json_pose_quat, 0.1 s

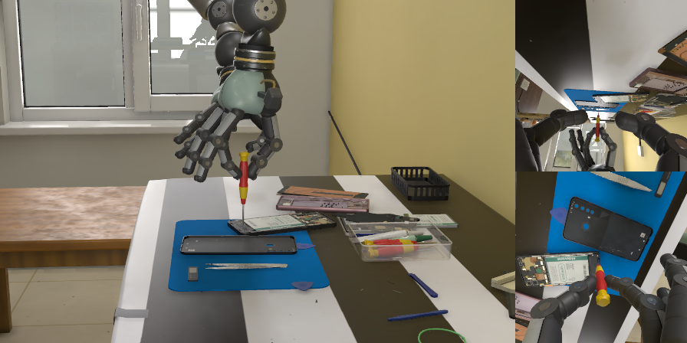R 351 33 806, -9 -2 -100, -92 -38 9, 6, tips 0 -13 144, 23 78 145, 0 10 146, -23 78 145. L 348 263 786, 0 -71 -70, 100 0 0, 29, tips 0 25 129, 23 -102 129, 0 -22 131, -23 -103 129. Base. Camera 307 -1061 1051, 6 97 -22, 100 -6 0
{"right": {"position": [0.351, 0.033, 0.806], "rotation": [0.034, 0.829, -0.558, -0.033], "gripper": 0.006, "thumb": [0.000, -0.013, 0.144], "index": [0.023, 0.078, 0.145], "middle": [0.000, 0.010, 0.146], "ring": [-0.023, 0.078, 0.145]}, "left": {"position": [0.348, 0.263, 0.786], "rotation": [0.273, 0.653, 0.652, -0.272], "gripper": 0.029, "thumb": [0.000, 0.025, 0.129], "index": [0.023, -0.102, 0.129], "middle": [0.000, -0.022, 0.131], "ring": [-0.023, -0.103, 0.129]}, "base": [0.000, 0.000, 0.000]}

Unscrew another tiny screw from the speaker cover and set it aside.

{"right": {"position": [0.350, 0.031, 0.805], "rotation": [0.023, 0.662, -0.748, -0.039], "gripper": 0.000, "thumb": [0.000, 0.005, 0.135], "middle": [0.000, -0.019, 0.130]}, "left": {"position": [0.347, 0.263, 0.786], "rotation": [0.273, 0.653, 0.652, -0.271], "middle": [0.000, -0.022, 0.130], "ring": [-0.023, -0.102, 0.130]}}
